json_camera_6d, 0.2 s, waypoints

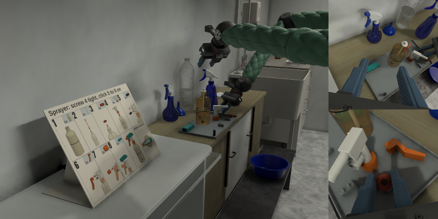R 308 10 1764, -66 72 -20, -51 -24 82, 24. L 177 -194 1372, -26 42 87, 94 -9 32, 46. Base. Camera 535, 0 -96 -28
{"right": {"position": [0.308, 0.010, 1.764], "rotation": [-0.548, -0.647, -0.530, -0.515, -0.238, 0.823], "gripper": 0.024}, "left": {"position": [0.177, -0.194, 1.372], "rotation": [-0.212, -0.904, 0.372, 0.943, -0.090, 0.319], "gripper": 0.046}, "base": [0.000, 0.000, 0.000]}

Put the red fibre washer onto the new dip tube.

{"right": {"position": [0.307, -0.030, 1.752], "rotation": [-0.560, -0.652, -0.511, -0.485, -0.243, 0.840], "gripper": 0.000}, "left": {"position": [0.178, -0.194, 1.372], "rotation": [-0.212, -0.904, 0.372, 0.943, -0.090, 0.320], "gripper": 0.046}, "base": [0.000, 0.000, 0.000]}
